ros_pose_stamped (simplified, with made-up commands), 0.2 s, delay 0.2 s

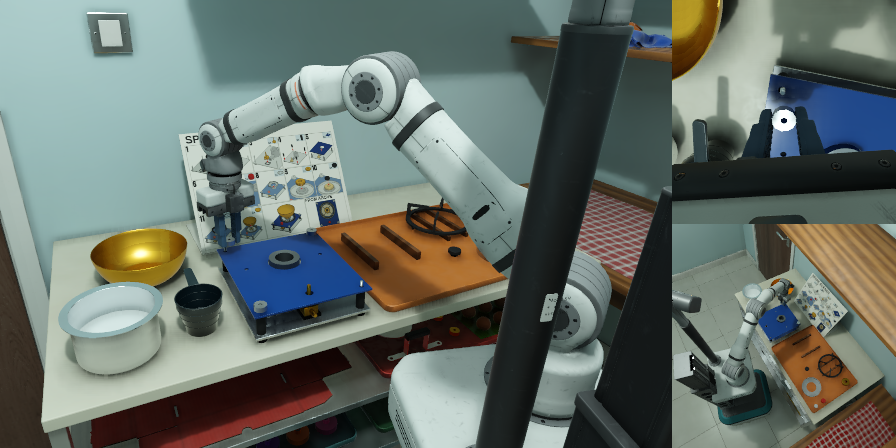R 518 469 103, 0 0 -100, 52 -85 0, 23. Base. Camera -451 436 585, 89 -18 -42, -19 -98 3
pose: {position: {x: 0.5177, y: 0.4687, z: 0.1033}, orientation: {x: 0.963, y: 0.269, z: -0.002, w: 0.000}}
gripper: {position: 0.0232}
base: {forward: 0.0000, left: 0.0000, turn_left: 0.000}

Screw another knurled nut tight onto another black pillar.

pose: {position: {x: 0.5369, y: 0.4795, z: 0.0923}, orientation: {x: 0.963, y: 0.269, z: -0.003, w: 0.001}}
gripper: {position: 0.0157}
